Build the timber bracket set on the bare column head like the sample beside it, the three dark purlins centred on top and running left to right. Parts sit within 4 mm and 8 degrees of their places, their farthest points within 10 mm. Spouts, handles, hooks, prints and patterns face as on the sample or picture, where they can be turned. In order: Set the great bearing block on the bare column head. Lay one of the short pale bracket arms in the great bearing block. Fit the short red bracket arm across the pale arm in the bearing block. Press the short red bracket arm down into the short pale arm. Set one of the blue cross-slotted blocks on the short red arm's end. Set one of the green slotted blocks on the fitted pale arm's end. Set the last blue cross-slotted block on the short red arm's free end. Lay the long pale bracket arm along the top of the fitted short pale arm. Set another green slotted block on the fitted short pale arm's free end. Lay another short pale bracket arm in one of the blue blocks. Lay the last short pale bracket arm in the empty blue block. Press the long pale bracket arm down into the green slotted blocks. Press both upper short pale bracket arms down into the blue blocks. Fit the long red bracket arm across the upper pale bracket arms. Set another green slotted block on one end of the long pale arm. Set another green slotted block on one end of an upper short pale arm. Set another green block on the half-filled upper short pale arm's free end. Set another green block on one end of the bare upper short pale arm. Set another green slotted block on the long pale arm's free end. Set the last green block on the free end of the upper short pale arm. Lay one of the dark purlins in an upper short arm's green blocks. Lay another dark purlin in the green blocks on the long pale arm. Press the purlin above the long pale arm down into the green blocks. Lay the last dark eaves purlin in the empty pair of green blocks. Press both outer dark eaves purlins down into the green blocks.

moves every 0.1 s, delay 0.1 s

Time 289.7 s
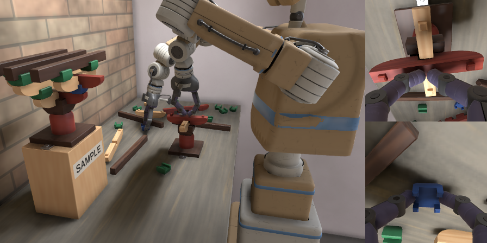C521 R460611527475597494523500403026t500479645i500522646e524517551 L502581484508597525404500529007t500513645i500489645e499496413

R513481488500492500500 L501493499499509501500t500505500
R515482486500489500500 L501495500498513502500
R515485486500487500500 L501495500497516503500
R514487488500486499500 L501496500497518503500
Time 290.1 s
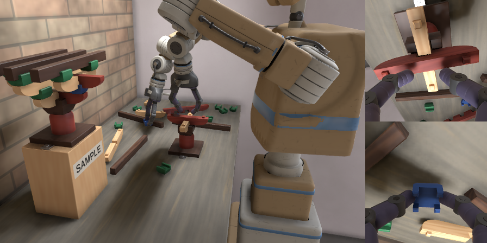C521 R465604522475596491532500405026t500479645i500522646e526511553 L502578484509597522408500540031t500524646i500477647e500494415

R512488488500487499500 L501496500498519503500
R512489488500487500500 L501496500498519503500
R512488487500487500500 L501497499498518503500
R513488487500487500500 L501497499498518503500
